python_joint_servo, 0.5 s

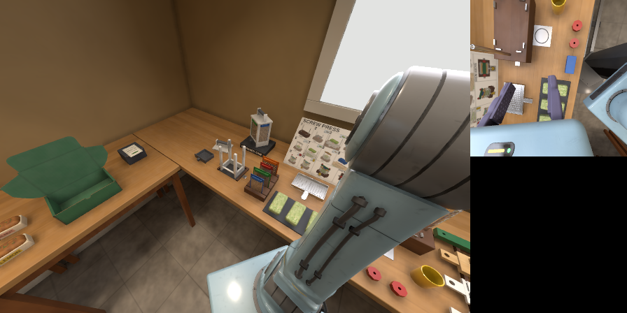R joints 62 0 4 129 -56 56 -100, 163 -345 289, -33 -39 -86, -80 60 3, 57. Torso joints 510. Base. Head -17 41. Camera 21 160 706, 72 -22 -66, -30 -95 0
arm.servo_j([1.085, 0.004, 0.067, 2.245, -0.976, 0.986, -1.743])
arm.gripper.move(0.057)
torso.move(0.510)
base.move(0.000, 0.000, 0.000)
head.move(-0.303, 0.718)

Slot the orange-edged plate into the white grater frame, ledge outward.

arm.servo_j([0.868, 0.167, 0.209, 2.125, -0.949, 1.186, -1.452])
arm.gripper.move(0.027)
